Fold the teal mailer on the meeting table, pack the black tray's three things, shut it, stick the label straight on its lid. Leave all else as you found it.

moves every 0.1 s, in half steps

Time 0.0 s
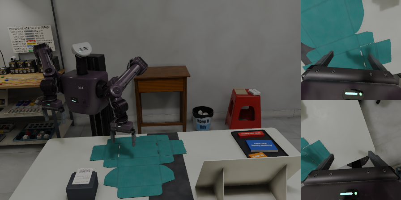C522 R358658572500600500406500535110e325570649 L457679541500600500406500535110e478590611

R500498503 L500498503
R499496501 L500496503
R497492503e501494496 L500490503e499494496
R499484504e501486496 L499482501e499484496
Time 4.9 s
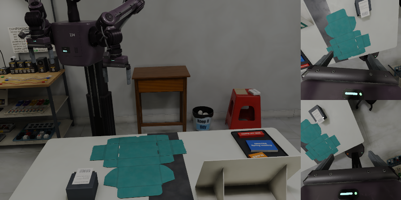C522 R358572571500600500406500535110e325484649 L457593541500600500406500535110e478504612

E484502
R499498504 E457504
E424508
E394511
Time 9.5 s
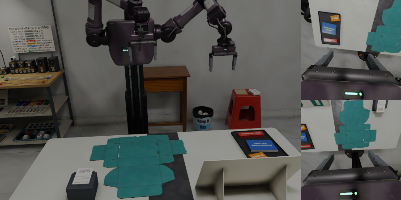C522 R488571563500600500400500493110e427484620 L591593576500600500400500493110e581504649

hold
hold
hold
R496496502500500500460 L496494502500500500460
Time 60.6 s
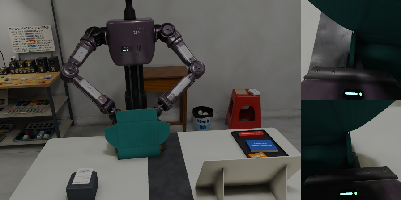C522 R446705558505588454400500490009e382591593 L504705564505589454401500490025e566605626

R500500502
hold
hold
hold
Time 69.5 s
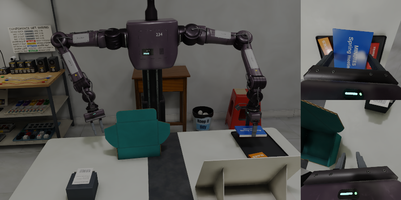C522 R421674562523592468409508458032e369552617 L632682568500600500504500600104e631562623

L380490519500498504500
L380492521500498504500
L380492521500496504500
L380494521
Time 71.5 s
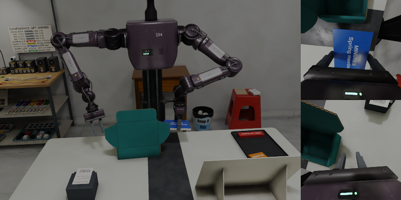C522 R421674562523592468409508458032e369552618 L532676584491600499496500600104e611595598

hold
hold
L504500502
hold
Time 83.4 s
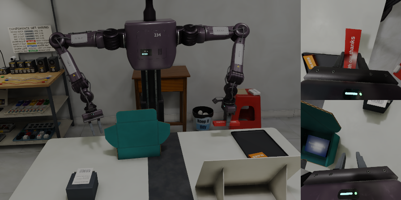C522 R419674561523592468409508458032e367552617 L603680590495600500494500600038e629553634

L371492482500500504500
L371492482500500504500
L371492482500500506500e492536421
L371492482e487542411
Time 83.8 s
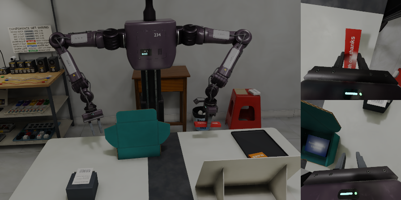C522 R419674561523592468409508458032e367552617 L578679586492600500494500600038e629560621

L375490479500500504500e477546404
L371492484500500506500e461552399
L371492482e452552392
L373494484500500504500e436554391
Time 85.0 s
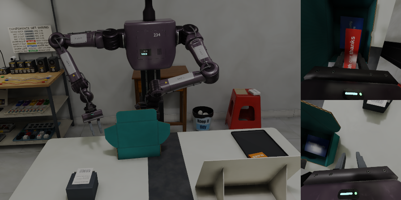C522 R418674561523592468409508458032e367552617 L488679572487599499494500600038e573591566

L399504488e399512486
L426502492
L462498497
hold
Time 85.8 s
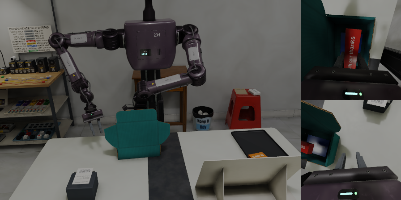C522 R418674561523592468409508458032e367552617 L475680571486599499494500600038e556593564

L502500502
hold
hold
hold
hold
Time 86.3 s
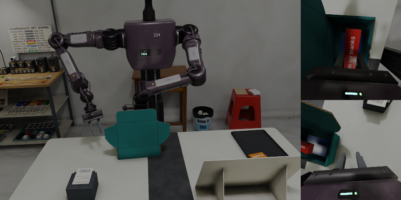C522 R418674561523592468409508458032e367552617 L475680571486599499494500600038e557593564

L502526502501500492500
L502556502501500484500
L502570502501500482500
L500572500499500484500
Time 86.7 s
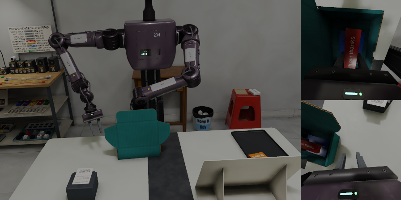C522 R418674561523592468409508458032e367552617 L475690571496600500494500600038e548597567

L502562502
L504546502
L504530502500500500500
L502516502500500500510
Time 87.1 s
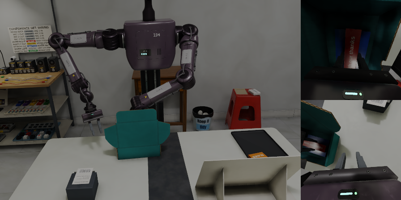C522 R418674561523592468409508458032e367552617 L475702571500600500494500600038e543600570

L500506500
hold
hold
L502500502
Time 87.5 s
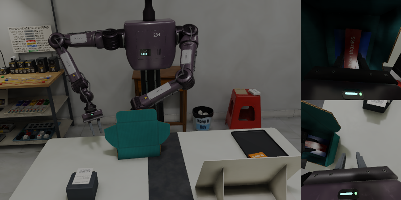C522 R418674561523592468409508458032e367552617 L475703571500600500494500600048e542600571

hold
hold
hold
hold
L502452502e505482484
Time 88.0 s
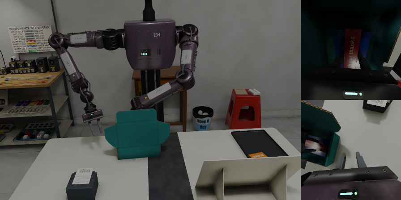C522 R418674561523592468409508458032e367552617 L475703571500600500494500600048e543600571

L504406502e518468471
L512386503500500504500e535462467
L528388504499500508500e549444458
L568420509499500512500e589442463
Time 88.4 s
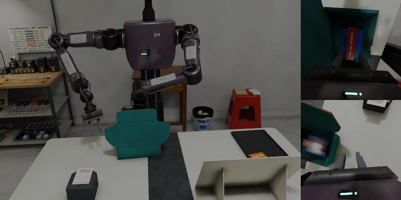C522 R418674561523592468409508458032e367552617 L479678571495600499495501600048e551591563

L607460516501500514500e635462488
L625486521501500518500e663476520
L627498522499500518512e667476547
L627504522499498514500e654470564
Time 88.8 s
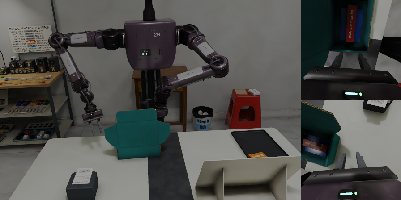C522 R419674561523592468409508458032e367552617 L503675575484599498494501600048e585584566

L625504519501498508500
L623504515502496500500
L624504509500496496500
L623506495500496494500
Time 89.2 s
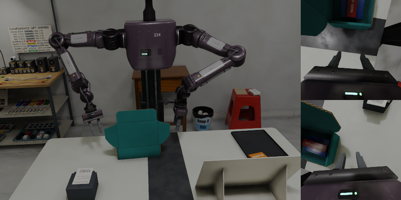C522 R418674561523592468409508458032e367552618 L530676578482598498492500600060e611576584

L624506479500494494500e561452571
L621504467500494494500e546456562
L617504459502494494500e536462553
L618504457502496494500e525470544
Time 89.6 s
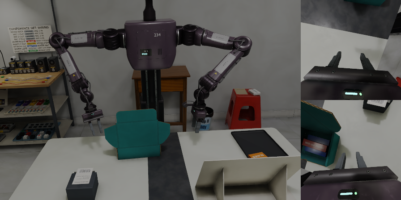C522 R419674561523592468409508458032e367552617 L560678569487599499487499599060e622566599

L616504455500496494500e519472536
L616504457500494494500
L618504457500494494500
L618502457500494494500
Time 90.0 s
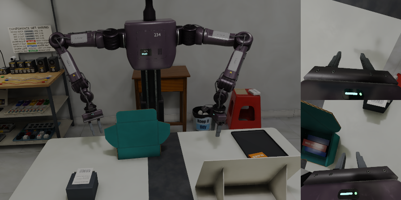C522 R419674561523592468409508458032e367552617 L586679559491600499483499599060e626561606

L616502457500494494500
L616504457500496494500
L616504457500496494500
L614502454500494494500
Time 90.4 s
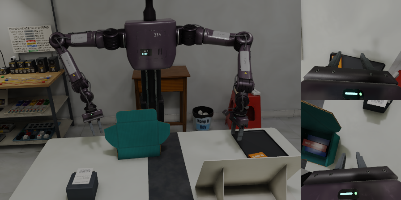C522 R419674561523592468409508458032e367552617 L612680549495600500479499598060e626561606

L614504456500494494500e487504461
L611514458501494492500
L603526460501496492500
L570544475
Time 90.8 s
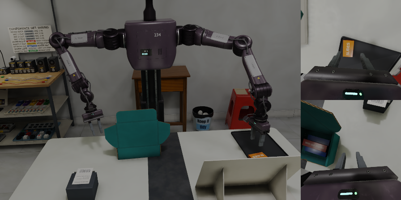C522 R419674561523592468409508458032e367552617 L636684540499600500476499597060e621564596

L533552488498498498500
L510534499498498498500
hold
hold
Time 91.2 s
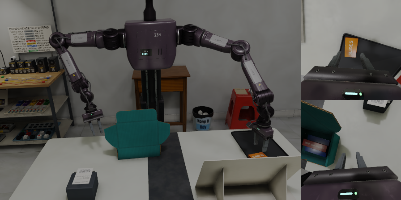C522 R419674561523592468409508458032e367552617 L638690539500600500475500597060e617570591

hold
hold
hold
hold
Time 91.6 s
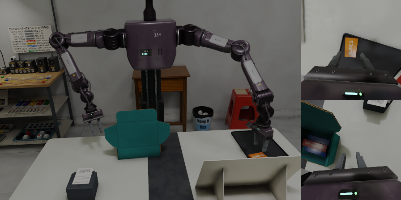C522 R419674561523592468409508458032e367552617 L638690539500600500475500597060e618570591

L498500502
hold
hold
hold
L498528502
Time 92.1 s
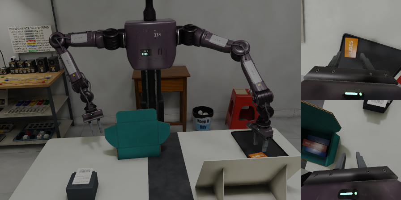C522 R419674561523592468409508458032e367552617 L638691539500600500475500597060e617570591

L496556502
L496556502
L498540500
L498524502
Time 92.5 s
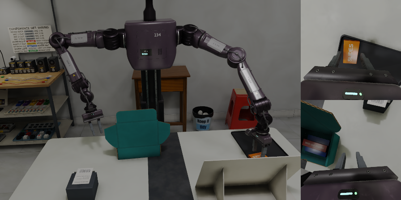C522 R419674561523592468409508458032e367552617 L637702539500600500475500597060e611579586

L498514504500500498460
L500508504500500498460
L500504502500500500460
L500500500498500500460
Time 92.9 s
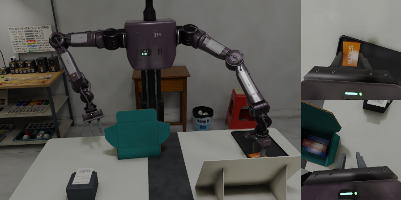C522 R419674561523592468409508458032e367552617 L637704539500600500475500597050e609581586

L500500500498500500490
L500500500500500500490
L500500502500500500490
hold
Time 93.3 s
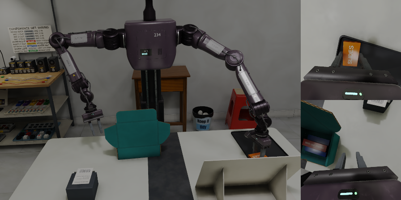C522 R419674561523592468409508458032e367552617 L637704539500600500475500597049e609581586

hold
hold
hold
L500454502
L494410504
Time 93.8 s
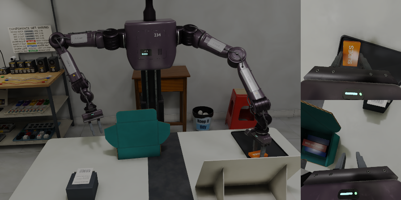C522 R419674561523592468409508458032e367552617 L637698538501600500475501597049e612578587

L469396516500500502500e557414546
L436410529500502504500
L409442539500504504500
L390474544502506504500
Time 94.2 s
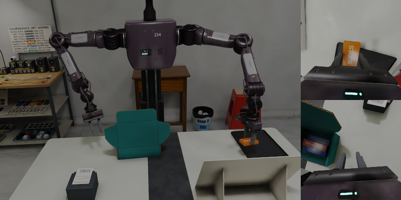C522 R419674562523592468409508458032e367552617 L622682545499600499477501597049e623563600

L382490547502506504500
L382492547500506504500
L382492547500506506500
L382492549500506506500e498500496
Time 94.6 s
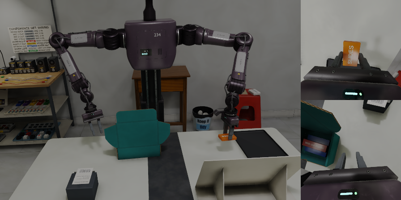C522 R419674561523592468409508458032e367552617 L595680555495600499481500598049e625562605

L384492549500506504500
L384492547500506504500
L384492547500506506500
L384492547
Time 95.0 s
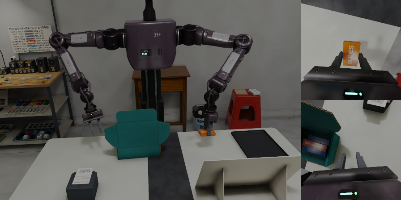C522 R418674561523592468409508458032e367552617 L570679565492600499486500599049e624564602

L384492547500504504500e476524452
L384492547500506506500e466526443
L382492543500506506500
L381494541500506504500
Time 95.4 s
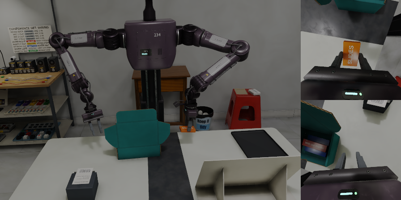C522 R418674561523592468409508458032e367552617 L543677575489599499490500599049e617570590

L379498529500506504500
L379500513500506504500e412548421
L378502497500504504500e397544424
L377504487500504504500e389540433
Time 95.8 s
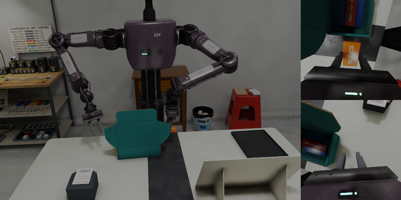C522 R418674561523592468409508458032e367552617 L516678576487599499493500600049e598581574

L377506485e382538445
L377504485e379534459
L379504487e378528471
L383504487e381520481
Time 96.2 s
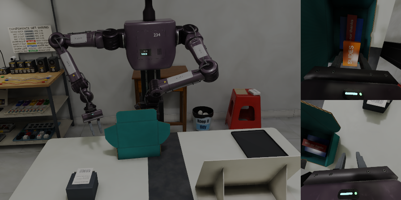C522 R418674561523592468409508459032e367552617 L491679573486599500494499600049e572588564

L403502489
L429500491
L464500495
L492500499
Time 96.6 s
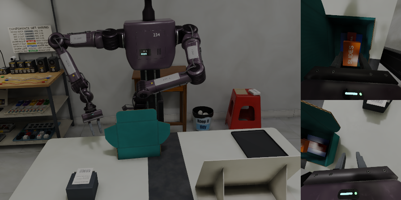C522 R418674561523592468409508459032e367552617 L474680571486599500494500600049e556591563

hold
L504498502
L502504502500500498500
L500538502499500484500
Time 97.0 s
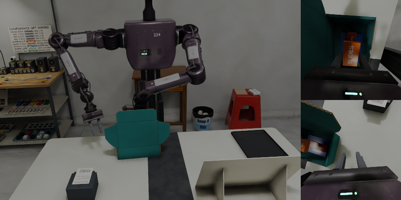C522 R419674561523592468409508458032e367552617 L475682571488599500494500600049e555591563

L502572502500500472500
L500568502500500480500
L502548502
L504530502500500500500
